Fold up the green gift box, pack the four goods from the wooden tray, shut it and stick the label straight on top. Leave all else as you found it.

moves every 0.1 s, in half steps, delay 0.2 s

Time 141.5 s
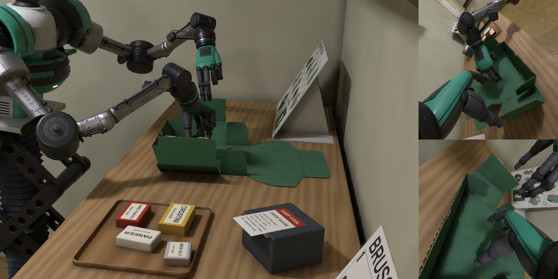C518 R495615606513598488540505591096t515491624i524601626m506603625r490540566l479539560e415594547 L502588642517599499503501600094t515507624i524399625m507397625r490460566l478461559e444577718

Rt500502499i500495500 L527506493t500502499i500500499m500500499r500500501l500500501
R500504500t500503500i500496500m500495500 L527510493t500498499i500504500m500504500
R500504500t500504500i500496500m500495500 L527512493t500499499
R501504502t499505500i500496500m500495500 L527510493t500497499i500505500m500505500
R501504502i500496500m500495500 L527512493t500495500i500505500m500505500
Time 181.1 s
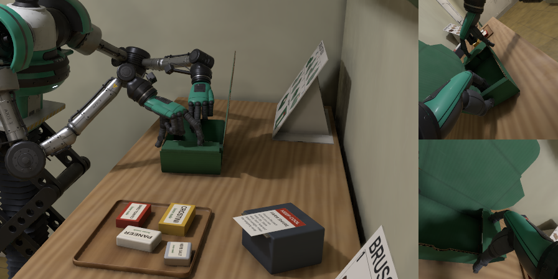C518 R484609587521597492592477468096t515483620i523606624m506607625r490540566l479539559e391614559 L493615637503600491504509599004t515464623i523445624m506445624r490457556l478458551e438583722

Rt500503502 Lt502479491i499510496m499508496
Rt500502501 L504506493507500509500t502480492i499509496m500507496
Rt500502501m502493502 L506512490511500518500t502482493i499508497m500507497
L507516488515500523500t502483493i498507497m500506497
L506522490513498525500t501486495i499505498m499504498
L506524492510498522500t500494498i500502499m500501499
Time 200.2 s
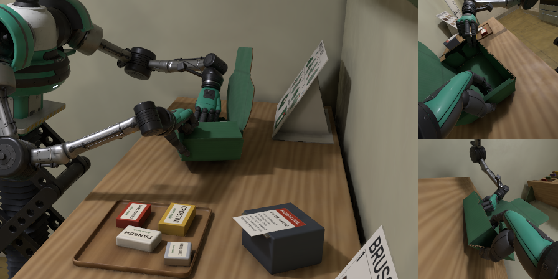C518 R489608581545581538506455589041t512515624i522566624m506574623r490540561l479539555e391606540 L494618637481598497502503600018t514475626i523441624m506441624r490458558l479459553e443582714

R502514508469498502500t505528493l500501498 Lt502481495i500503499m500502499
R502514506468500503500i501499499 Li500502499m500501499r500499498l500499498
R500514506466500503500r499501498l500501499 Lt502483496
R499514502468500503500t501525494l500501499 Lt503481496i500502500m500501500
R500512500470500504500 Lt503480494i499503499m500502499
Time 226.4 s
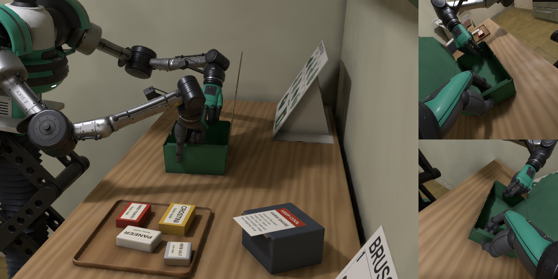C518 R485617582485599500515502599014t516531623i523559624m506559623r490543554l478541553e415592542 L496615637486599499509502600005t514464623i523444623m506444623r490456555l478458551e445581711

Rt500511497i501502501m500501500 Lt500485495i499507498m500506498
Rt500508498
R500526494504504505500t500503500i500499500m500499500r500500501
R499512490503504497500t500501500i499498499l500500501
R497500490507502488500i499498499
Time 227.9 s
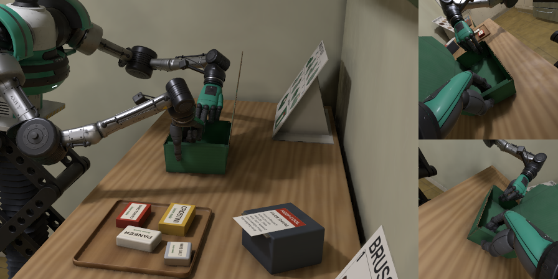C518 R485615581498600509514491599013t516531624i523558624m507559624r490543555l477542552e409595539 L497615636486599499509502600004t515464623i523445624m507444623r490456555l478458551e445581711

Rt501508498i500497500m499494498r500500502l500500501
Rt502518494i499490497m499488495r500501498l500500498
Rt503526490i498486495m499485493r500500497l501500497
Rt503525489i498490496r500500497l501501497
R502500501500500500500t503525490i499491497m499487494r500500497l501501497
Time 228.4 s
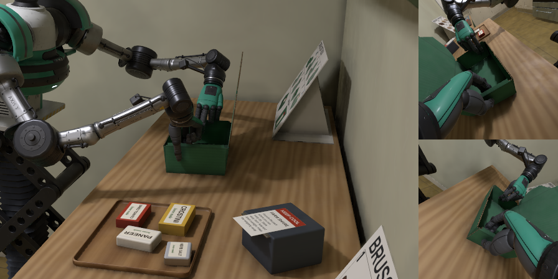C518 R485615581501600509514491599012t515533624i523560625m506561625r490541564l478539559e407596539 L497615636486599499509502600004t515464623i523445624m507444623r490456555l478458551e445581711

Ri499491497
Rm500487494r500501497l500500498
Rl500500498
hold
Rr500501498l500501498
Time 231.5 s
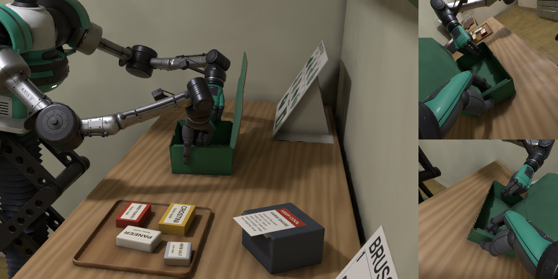C518 R490617581486599502511499599013t516528625i523555624m507556624r491543553l478541553e419589544 L498615636486599498506502600004t514464623i523445624m507445623r490456555l478458551e446580711

Rt500507498r499501504
R498536492t501508498i500501500m500501500
R497522488502502506500t501509498r499501505
R496508487502502499500t501510497r499502506
R494496487505502488500t501510497
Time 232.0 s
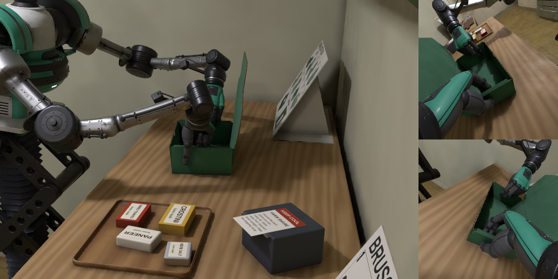C518 R490617582486599505511497599018t516526625i524558624m507559624r491543553l478541553e418589544 L498615636486599498506502600004t514464624i523444624m506444623r490456555l478458551e446580711

R492490492509502481500t501509498r499502505 L501514504501498504500
R493490496508500485500m500498499r499501504
Ri499498500
Ri499498499m500497499 L501514502
Rt500503499
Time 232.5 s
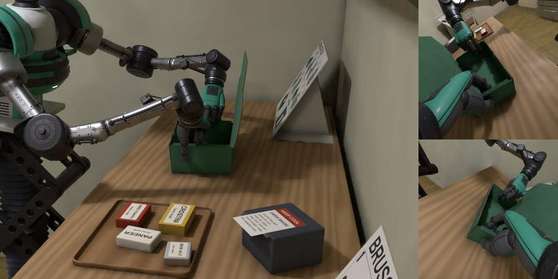C518 R489615580498600509511492599011t516534623i524559624m507561624r489546560l478541553e413593540 L498615636486599499505502600004t515464624i523445624m506445623r490456555l478458551e445580711

Rt500502499i500498499r501500499
hold
R502502499t501502500
Rt501502500m500497499r500499499
R502502499499500498500t500507499i499500501m499498500r500494505l501498506
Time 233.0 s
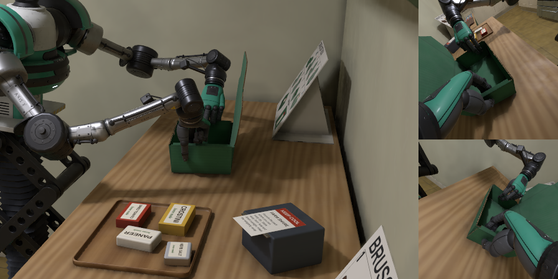C518 R489615580497600509511492599011t516533623i524558624m507560624r490546560l478541553e413593540 L498615636485599499505502600004t515464624i523445624m506445623r490456555l478458551e445580711

R500502500500500494500t501516495i499496499m499494498r500495503l501499504
R500504500500500494500t502524490i498491496m499490495r500497500l500500501
Rm499490495r500500497l500500498
Rt502523490i499492497m499491496l500500498
Ri499493498r500501497l501501498
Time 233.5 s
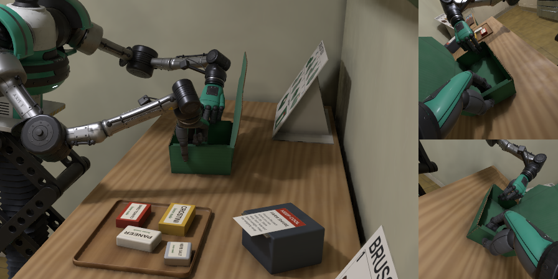C518 R489616579501600509511491599005t516537623i522555623m507556623r490542562l479540556e411593540 L498615636485599499505502600004t515464624i523445624m506445623r490456555l478458551e445580711

Rl501501498
Rr500501497l500501498
R503500503l500500498
hold
Rr500501498l500501499
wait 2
R506506500494496510500t501516494i500496499m500494498 L506514498501494504500t501487496i499504498m500504498
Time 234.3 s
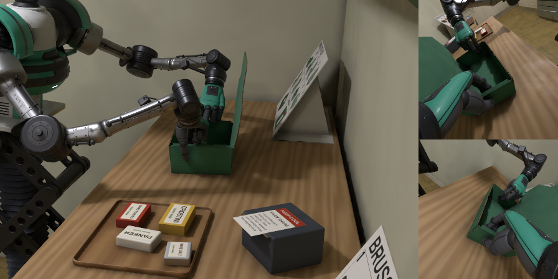C518 R489615579500600509511491599004t515537623i522555623m506556623r490543556l478541551e411593540 L498615636485599499505502600004t515464624i523445624m506445623r490456555l478458551e445580711

R510512499491492521500t501512496i500498500m500496499 L509516495500490506500t501490497i499503499m500503499
R513516501490494525500t500509497i500499500m500497499 L509520495502490508500t500492497i499502499m500502499
R511522501490500525500t500507498i500499500m500498500 L507524496505494509500t500492498i499500500m500501500
R509526502493502521500t499506498i500501500m500499500 L505528496507498509500t500493498i500499500m500499500
R508530500494502516500t499505498m500501500 L505530496506500507500t501492498i501497501m500499501
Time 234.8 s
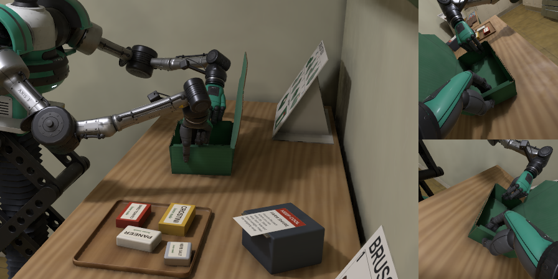C518 R489616579490599504507497600005t515536623i523556624m506556624r490544555l478542551e417589542 L498615635484599498501502600006t515466624i523446623m506445623r490456555l478458551e446580711

Rt501505499
R506530498t501505499i500501500r499500502 Lt501492498r499501503
R505532496r499499503 L504524501l501501501
R505536496t500506499i500501501l501499501 L504520501t501492498r500501504
R505538495r500499504 L504518501500498506500m500499500
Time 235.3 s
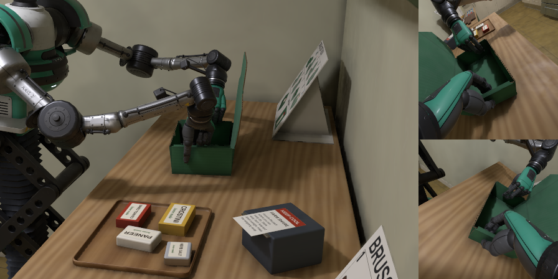C518 R489617580484599500508502600010t515532624i523557624m506557624r490543553l478542551e420587544 L498616635484599501501499600009t515468625i523443624m506444624r490457554l478458551e447579709

R503540495t500505499i500501501m500501501r500499505l501499502 L506518500498498507500l500500501
Rt499503500i501502501m500503502r500498515l501498508 L506518500498498507500t501493498
R502538493t499500499i501505500m500506501r499498517 Ll500500501
Rt499499500i501505500m500506501r499499518 Lr499501504l501500501
Rt499500499i500504500r499500517 Li500499500
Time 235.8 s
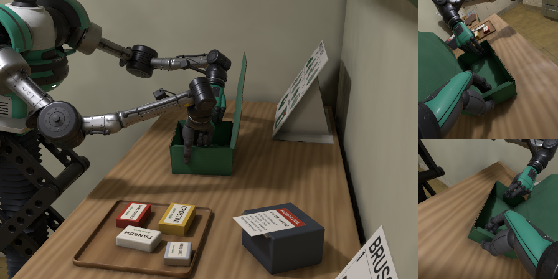C518 R490617581485599499507502600015t516530625i523560626m506559625r491541555l479539556e420587545 L498615635483599500501500600009t515467625i523443624m506443624r490457555l478459552e446580709

Rm500502500r499501517
Rr499502516 L506520498
Rr499503515
Rr499504516
hold
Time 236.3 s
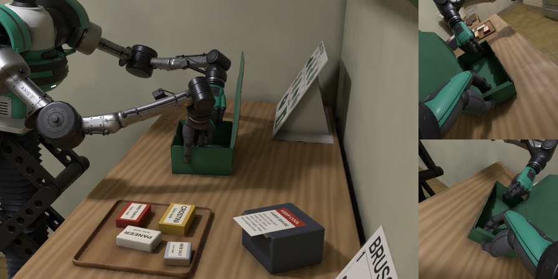C518 R490617580486599500508501600020t515529624i524564625m506564625r490539560l479539560e420588544 L498615635484599499501501600010t515467624i523442624m506443624r490458555l478459553e446580710

Rr499504516
Rr500503516
hold
Rr500504517
Rr499504517
Rr499504518
R501546496r498504518
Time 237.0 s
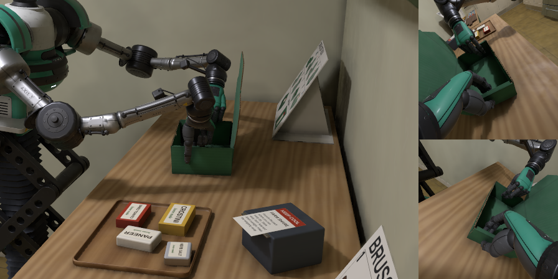C518 R490616580487599501508501600020t515529624i524564625m506564625r491539562l479539560e419588544 L498615635484599499500501600010t515467624i523442624m506443624r490458555l478459553e446580710

Rr498505518
Rr498506518
Rr499506519
hold
hold
Rr498506518
hold
hold
Rr499507518
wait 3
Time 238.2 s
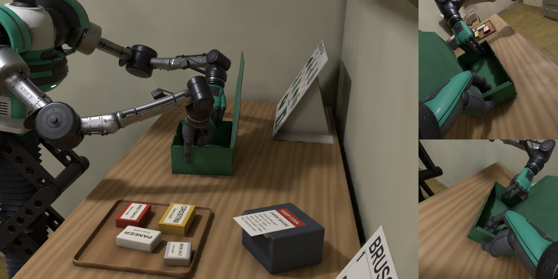C518 R490616580487599501509500600020t515529624i524564625m506564625r490539565l479539560e419588544 L498615635483599499500501600010t514467624i523442624m506443624r490458556l478459553e446580710

hold
hold
hold
hold
hold
Rr499506517
hold
hold
hold
hold
hold
hold
hold
hold
hold
Rr499506516
hold
hold
hold
hold
hold
hold
hold
hold
hold
hold
hold
hold
hold
hold
hold
hold
hold
hold
hold
hold
hold
hold
hold
Rr498506515
hold
hold
hold
hold
hold
Rr500506516
hold
hold
hold
hold
hold
Rr499505516
hold
hold
hold
hold
hold
hold
hold
hold
hold
Rr499505517
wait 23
R503538497
R505528495
R507520494500500515500 L509522495504500505500
R507516494502500514500r499505514 L511526495
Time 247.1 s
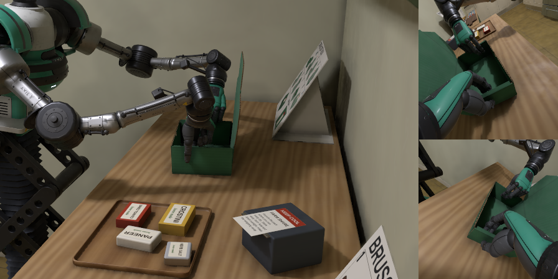C518 R490615580487599501509500600020t515529624i524564625m506564625r490539567l479539559e419588544 L498615635483599499500501600010t514467624i523442624m506443624r490458556l478459553e446580710

R505516496r499505512 L511530495
Rr500504509 L508532498
Rr500503507 L508536498
Rr500502505 L506536498502498508500r500500502
Rr499502504 L506538500t499492498m500499500r500501505l500500502
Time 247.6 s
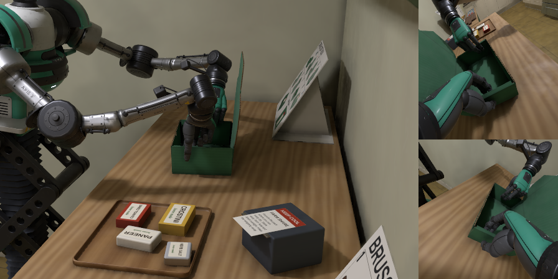C518 R490614579484599502509499600020t515529624i524564625m506564625r490540572l479539560e420586544 L499616634484599501501500600012t517470625i523442624m506443624r490458555l478459553e447579709

R506522500500498506500r499502504 Lt499496499i500497501m500496501r500503506l500500503
Rr499501504 L504536501t498499499i500494501m500493501r500501508l501502505
Lt498499499r500502509
Rr500500504 L503536503m500496500r500502511l501501503
Rr500500503 L504536505t498496499r500502511
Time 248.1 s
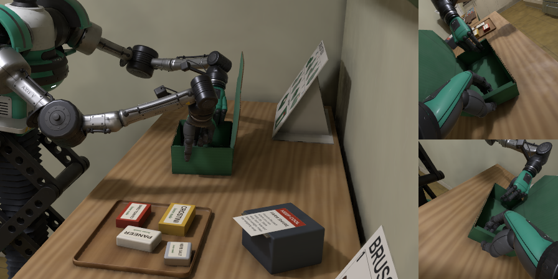C518 R490614579483599502508499600020t515529624i524564625m506564625r490540571l479539559e421586544 L499616633484599501501499600021t516474625i523438625m506438625r490458554l478460556e447580708

Lt498495499m500499500r499501512l500500503
Rr500501504 Lt498494499r499501514l500500503
Rr500501503 Lr499500515l500500503
Rr500501502 Lt498493498r499500515
Lt499492498r499499516
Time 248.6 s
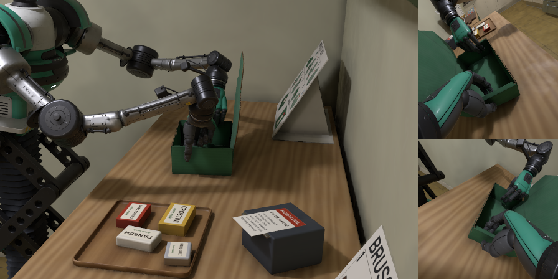C518 R490615579483599502508499600020t515529624i524564625m506564625r490540570l479539559e421586544 L499616633485599501501499600024t515475625i523436625m506435625r490460556l479461559e447580708

R505514496501500502500t500499500i500501500m500501500r500501501 Lt499492498r499499516l501500501
R503504495501500498500r500501501 Lt499492498r500498517l501500499
R503496495503500489500i500501500m500501500r500501500 Lt499491498r500498518l500500499
R501486496503498481500 L502544506r499498519
R501486498502498479500r500500498 L502544506t499490498r499497519
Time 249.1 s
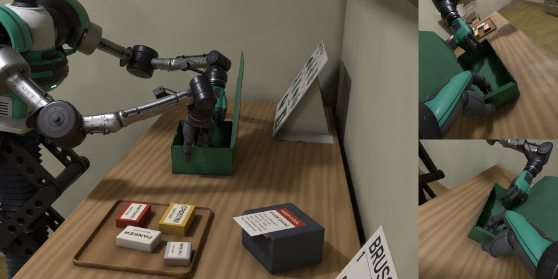C518 R490615579485599502508499600022t515529624i524565625m506565625r490541569l479539559e420587544 L500616633486599501500499600023t515473625i523436625m506435625r491460558l479461561e447580708

Lr499497520
Lt500490498r499496520
Rr500499499 Lt500490498r498495520
R508504498r500499499 L502538506501500512500i500499500r498495521
L502524506501500510500
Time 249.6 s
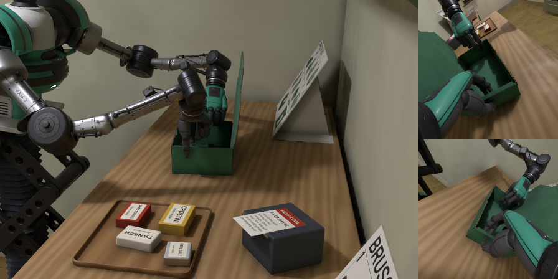C518 R489612578497600504507497600022t515529624i524565625m506565625r490541567l479539559e416590541 L500616633486599500500500600022t515473625i523436625m506435625r491461560l478461560e447580709

R508504498 L500510506498500507500m500499500r499494521
L499502504496502499500t501493498
L499496502496502493500t501495498r499494515
L496492501497502488500t501500499r499496509
L494492502497502490500t500506501r499498503
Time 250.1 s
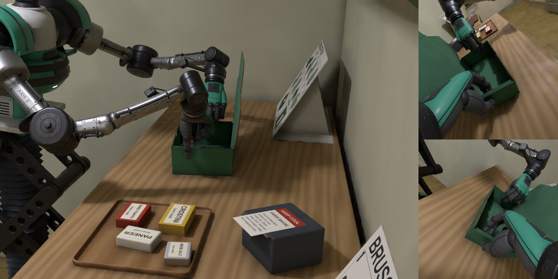C518 R490612578496600504507497600022t515529624i524565625m506565625r490540567l479539559e416590541 L500613635491600498501503600015t515465623i523435625m506435625r490459575l478461560e446580712

Lt500508502r500500499
L499498502t500506502r501504489
Lt500503501r501504487
Lr501503489
Li501500500r500501494
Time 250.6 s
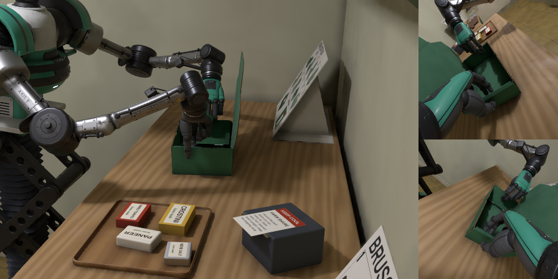C518 R490612578496600504507496600022t515528624i524565625m506565625r490540567l479539559e416589541 L500611635497600496502504600022t515472624i523435625m506434625r489458575l478461560e444580715

Lr500500498
R498502501 L499504502r500500499
hold
L499504502
L498502501i499500500m500501501
hold
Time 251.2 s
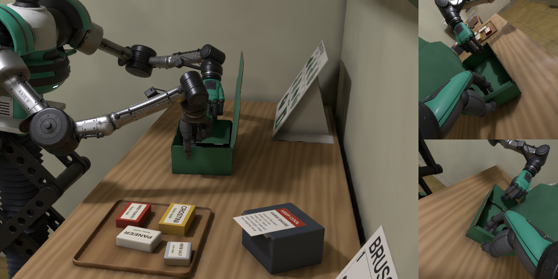C518 R490612578496600504507496600022t515528624i524565625m506565625r490540567l479539559e416590541 L499611635496600496502504600023t515472625i524434625m506434625r490460566l478461560e444580715

hold
hold
R501510502500500506500t500502500i500498500m500498500 L499510504498500499500t500497500i500503500m500502500
R501518504501502512500t501504499i500498499r500500499 L500516506493500496500t501493498i500503499m500505498r500500499l501500499
R503522503500502515500t501512497i499493498m500494498r500500497l500500498 L500518506493500496500t501492498i500503499r500500498l501500498
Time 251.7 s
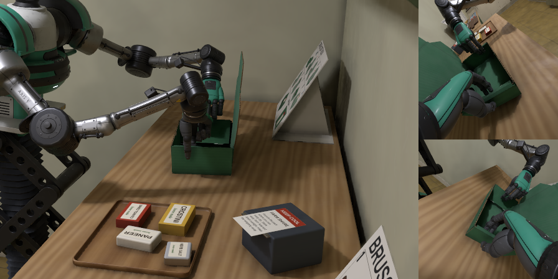C518 R490612578496600504507496600022t515528624i524565625m506565625r490540567l479539559e416590541 L499612635496600496502504600023t515472625i523434625m506434626r490460566l478461560e444580715

R503518503497502513500t500502500i500498500m500498500r500500499l499500500 L501514504493500496500t501492498i500503499m500505498r500500497l500500497
R501512502496500509500t500506499i500497500m500497499r500500499l500500499 L500510500i500503500
Rt501512496i499494498m499493497r500501498l500501498 Lt500494498m500504499r500499498l500499498
R499510498t502520492i498489496m499489495r500500497l501501497 Lt500493498i499503499r500499498
R499508498501500502500t501513496i499493498m500493498r500500497 Lt500492498i499503499m499504499r500499498l501499498
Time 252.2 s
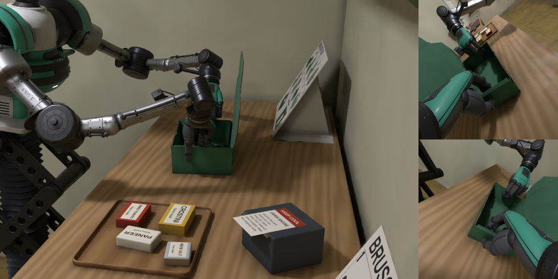C518 R490615579487599503508498600011t515535623i523561625m506561625r490540563l478539559e419588543 L499614636500600491502509600012t516466623i523439625m506439624r490460564l478461557e441582717

Rt500504499i500499500m500499500r500501497l501501498 Lt500491498r500499498
Rt500503499i501500500r500501497l500500498 Lt501491497i500503499m500504499r500499498
Rt500501500i500501500m500500501l500500498 Lt501489497i500504499m500504499l500500499
Rt500499501i500501501m500501501r499501498l500500498 Lm500505499r500500498
Rt500499501i500502501 Lt501488496i499504499m500505498l500500499
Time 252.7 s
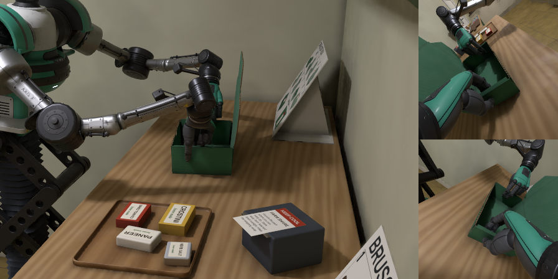C518 R490616579486599503508498600006t515537623i523558624m506559624r490542559l479541555e419588543 L499615636499600491502509600007t515463623i523441624m506442624r490459561l479460555e441582717

Ri500500501m500499500r500500501 Lt501487495i499505498m500507497
Ri500499500r500499503l500500501 Lt501485495i499506498r500499499l500500499
Rr500499504l501499503 Li499507498m499508497
Rt501500500r500499504 Lt502483494r499499499
Rr500499504l501499503 Lt502482493i499508497m499509496l500499499
Rt500499500 Lt502480492i499509497m499510496r500500499
Rr500500503l500500502
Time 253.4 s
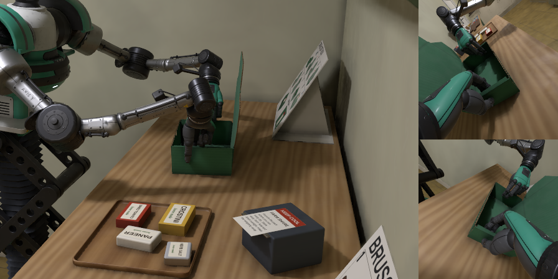C518 R490616579487599503508498600009t515535624i523559625m506559625r490541560l479539556e419588543 L499615636499600491502509600004t515462623i523443624m506443624r490458558l478459553e441582717

Rt500499500i500502500m500502500r500500503 Lt502478491i499510496m500511495r500499498l500500499
Rr500500503 L501506498504500505500
Rl500500501 L503510497510500514500
Rt500499500i501501500m500501500r500500503l500500502 L503516495514500521500
Rr500500503 L503524495513500525500
Rr500500504 L503528495510498522500t502477490l501499499
Rr500500504 L501534498509498516500t503476489
